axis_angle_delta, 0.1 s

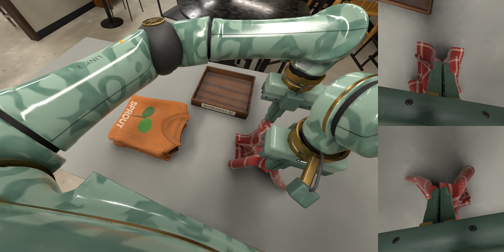R 347 -108 122, 5 1 -100, -7 100 0, 2. L 487 -91 120, -5 -1 -100, 7 -100 0, 2. Base. Camera 175 27 456, 49 21 -84, 39 -92 0

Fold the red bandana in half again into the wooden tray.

right position: -0.1 0.0 1.6; rotation: -0.33 0.94 -0.01 0.1; gripper: 0.0
left position: 0.1 0.0 1.7; rotation: -0.29 0.91 0.29 0.1; gripper: 0.0
base: 0.0 0.0 0.0
